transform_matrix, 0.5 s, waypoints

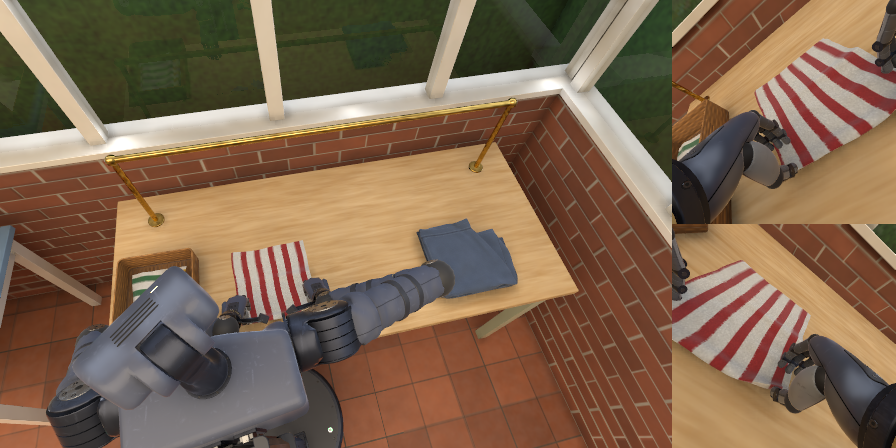R 301 -239 36, -5 9 -99, 100 -3 -5, 31, tips 15 23 124, 21 70 126, 4 68 125, -14 71 122, -29 72 110. L 316 -27 36, -6 -7 -100, -99 14 5, 32, tips 15 -23 124, 21 -69 126, 4 -71 126, -14 -74 123, -29 -72 110. Base. Camera -104 -151 1273, 46 -19 -87, -32 -95 3
right matrix: 0.038 0.998 -0.050 0.301 0.995 -0.033 0.092 -0.239 0.090 -0.053 -0.995 0.036; gripper: 0.031; thumb: 0.015 0.023 0.124; index: 0.021 0.070 0.126; middle: 0.004 0.068 0.125; ring: -0.014 0.071 0.122; little: -0.029 0.072 0.110
left matrix: -0.140 -0.988 -0.064 0.316 -0.987 0.145 -0.074 -0.027 0.082 0.053 -0.995 0.036; gripper: 0.032; thumb: 0.015 -0.023 0.124; index: 0.021 -0.069 0.126; middle: 0.004 -0.071 0.126; ring: -0.014 -0.074 0.123; little: -0.029 -0.072 0.110
base: 0.000 0.000 0.000

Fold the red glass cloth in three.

right matrix: 0.037 0.998 -0.049 0.298 0.995 -0.033 0.091 -0.239 0.090 -0.052 -0.995 0.050; gripper: 0.040; thumb: 0.015 0.019 0.124; index: 0.021 0.074 0.126; middle: 0.004 0.074 0.125; ring: -0.012 0.074 0.122; little: -0.027 0.076 0.110
left matrix: -0.140 -0.988 -0.064 0.313 -0.987 0.144 -0.074 -0.027 0.082 0.052 -0.995 0.051; gripper: 0.040; thumb: 0.015 -0.020 0.124; index: 0.021 -0.074 0.125; middle: 0.004 -0.074 0.125; ring: -0.013 -0.074 0.122; little: -0.028 -0.076 0.109
